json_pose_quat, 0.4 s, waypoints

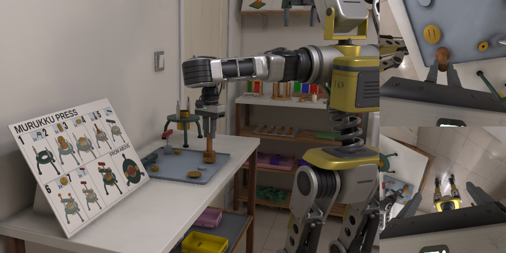R 401 -44 504, 0 0 -100, 0 -100 0, 110. L 277 390 93, 0 0 -100, 86 52 0, 21. Base. Camera -1138 888 486, 93 -28 -23, -29 -96 0
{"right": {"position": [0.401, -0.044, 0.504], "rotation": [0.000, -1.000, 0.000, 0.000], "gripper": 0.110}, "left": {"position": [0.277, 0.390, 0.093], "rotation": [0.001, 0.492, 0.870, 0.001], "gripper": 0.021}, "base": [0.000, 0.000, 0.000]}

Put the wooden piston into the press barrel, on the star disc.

{"left": {"position": [0.286, 0.391, 0.115], "rotation": [0.001, 0.489, 0.872, 0.001], "gripper": 0.000}}
